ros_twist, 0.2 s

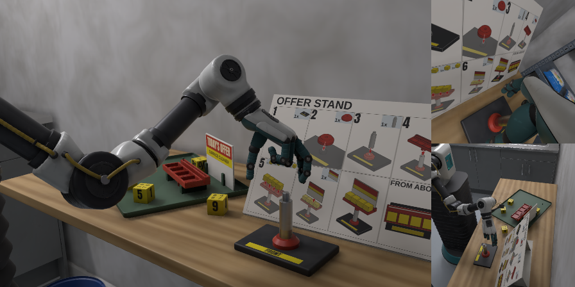R 535 -470 138, -6 -1 -100, 53 -85 -2, 89, tips 15 -5 124, 24 98 125, 6 99 126, -10 40 66, -22 39 60. Base. Camera -182 -942 424, 73 64 -25, 65 -76 -4

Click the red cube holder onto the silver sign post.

twist: {linear: {x: 0.000, y: 0.013, z: 0.006}, angular: {x: -0.01, y: 0.00, z: 0.00}}
gripper: {position: 0.088}
thumb: {thumb_x: 0.000, thumb_y: 0.000, thumb_z: 0.000}
index: {index_x: 0.000, index_y: 0.000, index_z: 0.000}
middle: {middle_x: 0.000, middle_y: 0.000, middle_z: 0.000}
ring: {ring_x: 0.000, ring_y: 0.000, ring_z: 0.000}
little: {little_x: 0.000, little_y: 0.000, little_z: 0.000}
cmd_vel: {linear: {x: -0.006, y: 0.187}, angular: {z: -0.01}}
